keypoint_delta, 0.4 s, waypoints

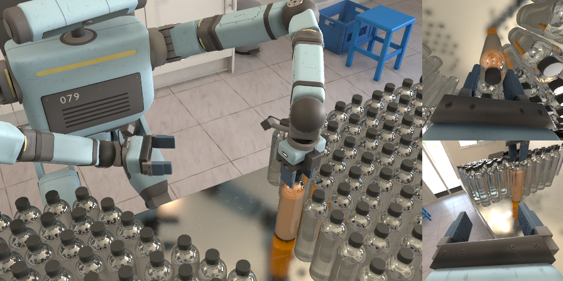R -106 790 880, 100 0 -1, -1 0 -100, 90. L 203 734 750, 0 100 0, 84 0 54, 46. Camera 951, 0 64 76, 100 -1 0

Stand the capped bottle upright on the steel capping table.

R500500500 L500478501
